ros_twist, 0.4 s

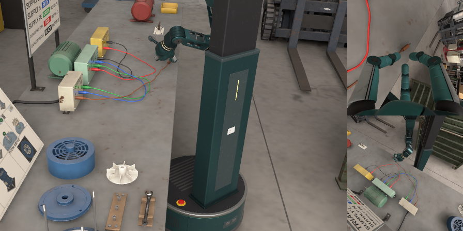R 250 71 59, 54 -56 -63, -41 -83 39, 24, tips 0 -21 153, 17 10 153, -18 10 153. Base. Camera -1280 1260 815, 67 -55 -49, -61 -79 5

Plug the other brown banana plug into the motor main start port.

twist: {linear: {x: 0.060, y: -0.060, z: -0.036}, angular: {x: -0.19, y: -0.14, z: -0.27}}
gripper: {position: 0.028}
thumb: {thumb_x: 0.000, thumb_y: 0.000, thumb_z: 0.000}
index: {index_x: 0.000, index_y: 0.000, index_z: 0.000}
middle: {middle_x: 0.000, middle_y: 0.000, middle_z: 0.000}
cmd_vel: {linear: {x: 0.000, y: 0.000}, angular: {z: 0.000}}
